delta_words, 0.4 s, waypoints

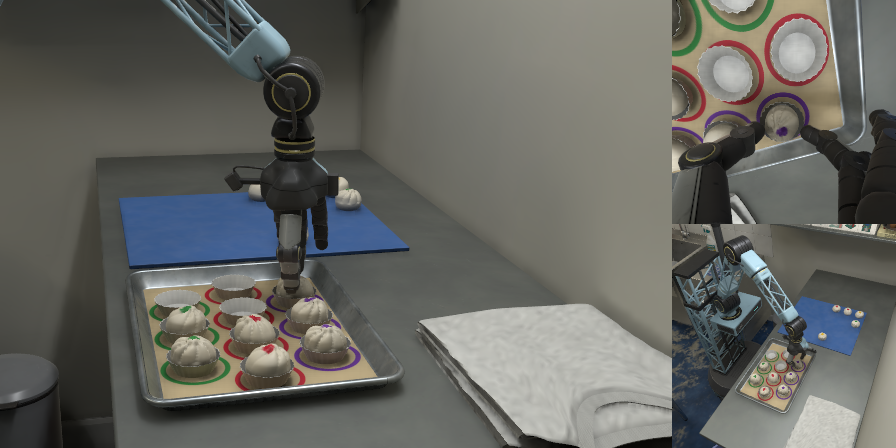R -49 466 1251, 1 100 3, 8 -3 100, 46, tips 0 -37 176, 30 111 167, 0 32 178, -30 112 167. Base. Camera 523, 1 30 95, 100 -3 0

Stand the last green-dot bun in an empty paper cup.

R right 13 up 42 away 70 cw 2 open 18t500492500i500511491m500510500r500511490 B500500500
